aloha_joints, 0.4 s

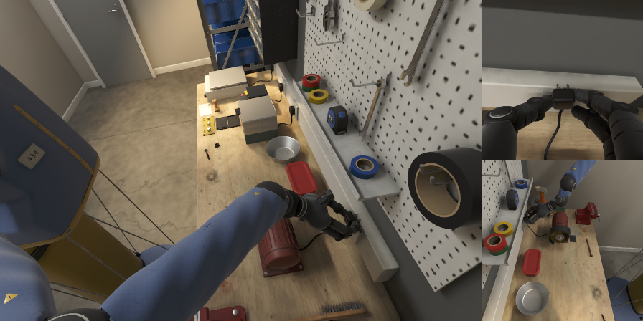R joints 97 40 -122 97 -29 -41 -135, 1009 -248 159, 79 -2 -61, -2 -100 2, 29, tips 0 -26 176, 15 26 177, -15 26 178. Torso joints 863. Camera 736 -604 885, -2 69 -72, 98 -13 -15
[1.694, 0.690, -2.133, 1.697, -0.502, -0.710, -2.356, 0.19, 0.000, -0.026, 0.176, 0.015, 0.026, 0.177, -0.015, 0.026, 0.178, 0.863]

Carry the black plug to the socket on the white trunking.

[1.701, 0.703, -2.132, 1.728, -0.514, -0.725, -2.347, 0.09, 0.000, 0.007, 0.160, 0.015, -0.001, 0.167, -0.015, -0.002, 0.167, 0.863]
